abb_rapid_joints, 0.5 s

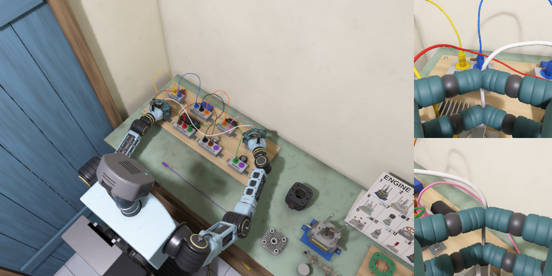R joints 44 10 -27 52 92 -33 20, 729 -58 115, 69 69 -21, 71 -71 0, 0, tips 19 -3 109, 19 7 109, -19 5 110, -19 -5 110. L joints -2 19 12 105 17 -28 93, 603 400 117, 97 13 -21, 13 -99 0, 0, tips 19 4 109, 19 -6 109, -19 -5 110, -19 5 110. Torso joints 697. Base. Camera -46 -428 1408, 40 34 -85, 61 -79 -3
T_ROB_R: MoveAbsJ [43.7,10.2,-26.6,52.2,92.2,-33.2,19.7], vmax, fine, tool0;
T_ROB_R: g_MoveTo 0.0;
T_ROB_R: Set_thumb [18.6,-3.2,108.5];
T_ROB_R: Set_index [18.6,6.9,108.6];
T_ROB_R: Set_middle [-18.6,4.9,110.5];
T_ROB_R: Set_ring [-18.6,-4.8,110.4];
T_ROB_L: MoveAbsJ [-1.8,19.0,11.6,104.5,17.0,-27.7,92.8], vmax, fine, tool0;
T_ROB_L: g_MoveTo 0.0;
T_ROB_L: Set_thumb [18.6,4.1,109.4];
T_ROB_L: Set_index [18.6,-6.1,109.2];
T_ROB_L: Set_middle [-18.6,-4.8,110.3];
T_ROB_L: Set_ring [-18.6,4.7,110.4];
Set_torso [696.8];
Set_base [0.0,0.0,0.0];

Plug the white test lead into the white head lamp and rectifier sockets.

T_ROB_R: MoveAbsJ [42.0,11.2,-26.6,54.4,91.9,-33.1,20.4], vmax, fine, tool0;
T_ROB_R: Set_thumb [18.6,14.1,89.1];
T_ROB_R: Set_index [18.6,-17.8,78.1];
T_ROB_R: Set_middle [-18.6,-20.6,75.9];
T_ROB_R: Set_ring [-18.6,20.3,76.4];
T_ROB_L: MoveAbsJ [-3.5,19.9,12.2,104.9,18.3,-26.7,92.6], vmax, fine, tool0;
T_ROB_L: Set_thumb [18.6,-14.5,88.2];
T_ROB_L: Set_index [18.6,18.2,77.1];
T_ROB_L: Set_middle [-18.6,21.2,75.7];
T_ROB_L: Set_ring [-18.6,-20.6,76.5];
